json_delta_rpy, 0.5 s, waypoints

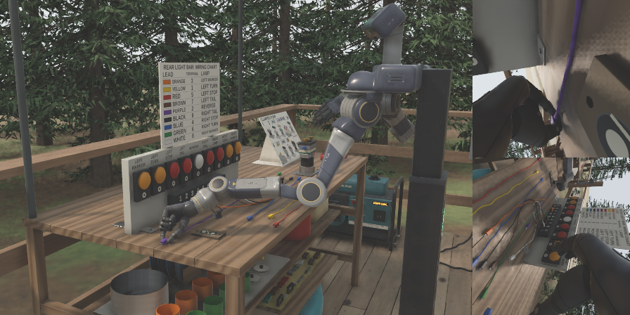R 400 -439 289, 71 0 -71, 0 100 0, 96, tips 15 -12 123, 21 106 124, 4 106 125, -13 107 122, -28 104 102. L 597 546 12, -2 79 -61, -100 -3 0, 2, tips 15 -34 124, 16 -58 125, 7 -44 69, -10 -40 61, -21 -39 56. Base. Camera -224 1652 556, 45 -87 -20, -89 -46 0

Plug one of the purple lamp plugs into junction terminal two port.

{"right": {"position": {"x": 0.1, "y": 0.2, "z": 0.0}, "rotation": {"roll": -0.1, "pitch": 0.0, "yaw": 0.0}, "thumb": {"thumb_x": 0.0, "thumb_y": 0.1, "thumb_z": 0.0}, "index": {"index_x": 0.0, "index_y": -0.1, "index_z": 0.0}, "ring": {"ring_x": 0.0, "ring_y": -0.1, "ring_z": 0.0}}, "left": {"position": {"x": -0.1, "y": -1.1, "z": 22.8}, "rotation": {"roll": 0.1, "pitch": -0.1, "yaw": -1.0}, "grip": 0.00, "thumb": {"thumb_x": 1.1, "thumb_y": -9.0, "thumb_z": -2.6}, "index": {"index_x": 1.0, "index_y": 8.5, "index_z": -2.5}, "middle": {"middle_x": 0.1, "middle_y": -0.6, "middle_z": -4.5}, "ring": {"ring_x": 0.0, "ring_y": -0.9, "ring_z": -3.1}, "little": {"little_x": -0.2, "little_y": -1.0, "little_z": -3.0}}, "base": {"forward": 0.0, "left": 0.1, "turn_left": 0.0}}
